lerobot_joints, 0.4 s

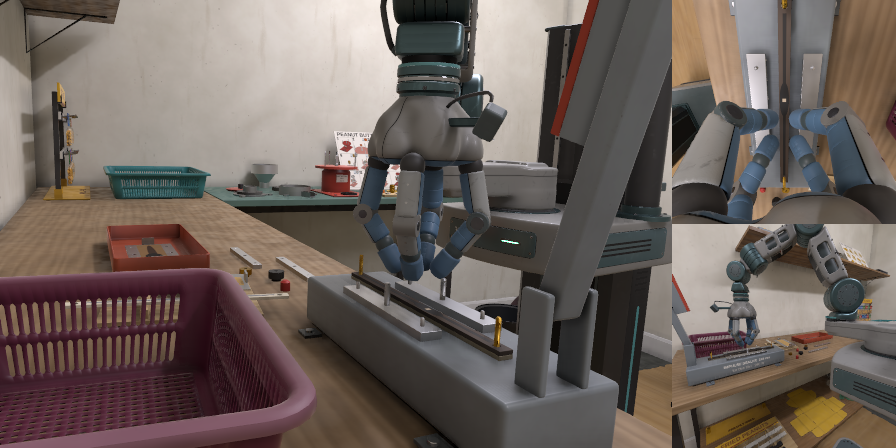R joints 5 -49 21 105 0 54 98, 501 248 114, 0 0 -100, 59 -81 0, 25, tips 0 -22 157, 22 0 158, 0 22 157, -22 0 157. Torso joints 532. Camera 871 663 230, -54 -83 -15, -84 54 3
{"j1.pos": 5.0, "j2.pos": -48.5, "j3.pos": 21.1, "j4.pos": 105.0, "j5.pos": -0.2, "j6.pos": 53.9, "j7.pos": 97.6, "grip.pos": 16, "thumb_x.pos": 0.0, "thumb_y.pos": -21.6, "thumb_z.pos": 157.3, "index_x.pos": 21.6, "index_y.pos": 0.0, "index_z.pos": 157.5, "middle_x.pos": 0.0, "middle_y.pos": 22.4, "middle_z.pos": 157.3, "ring_x.pos": -21.7, "ring_y.pos": 0.0, "ring_z.pos": 157.3, "t1.pos": 532.0}

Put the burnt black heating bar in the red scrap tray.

{"j1.pos": 5.1, "j2.pos": -48.6, "j3.pos": 21.6, "j4.pos": 105.3, "j5.pos": -0.3, "j6.pos": 53.0, "j7.pos": 97.4, "grip.pos": 15, "thumb_x.pos": 0.0, "thumb_y.pos": -20.9, "thumb_z.pos": 157.3, "index_x.pos": 21.7, "index_y.pos": 0.0, "index_z.pos": 157.5, "middle_x.pos": 0.0, "middle_y.pos": 22.5, "middle_z.pos": 157.3, "ring_x.pos": -21.8, "ring_y.pos": 0.0, "ring_z.pos": 157.2, "t1.pos": 532.0}
